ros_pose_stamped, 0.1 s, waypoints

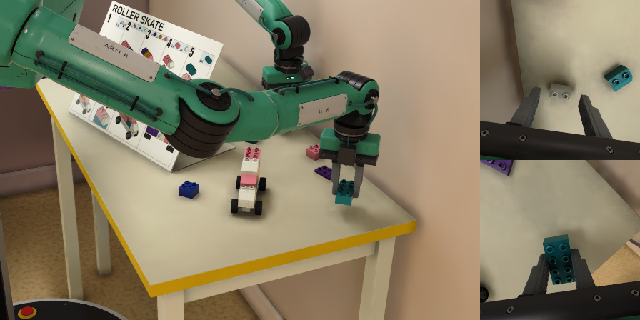R 691 30 51, 2 0 -100, 98 -18 2, 30. L 552 385 46, -1 1 -100, -94 -33 1, 54. Base. Camera 585 -1294 799, -7 88 -47, 100 10 3
right_pose: {position: {x: 0.6907, y: 0.0299, z: 0.0509}, orientation: {x: 0.767, y: 0.642, z: 0.007, w: 0.004}}
right_gripper: {position: 0.0304}
left_pose: {position: {x: 0.5522, y: 0.3851, z: 0.0456}, orientation: {x: 0.817, y: -0.577, z: -0.007, w: 0.001}}
left_gripper: {position: 0.0544}
base: {forward: 0.0000, left: 0.0000, turn_left: 0.000}

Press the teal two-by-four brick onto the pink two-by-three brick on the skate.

right_pose: {position: {x: 0.6308, y: 0.0403, z: 0.0874}, orientation: {x: 0.773, y: 0.635, z: 0.002, w: 0.002}}
right_gripper: {position: 0.0209}
left_pose: {position: {x: 0.5520, y: 0.3851, z: 0.0454}, orientation: {x: 0.817, y: -0.577, z: -0.007, w: 0.001}}
base: {forward: -0.0001, left: 0.0000, turn_left: 0.000}
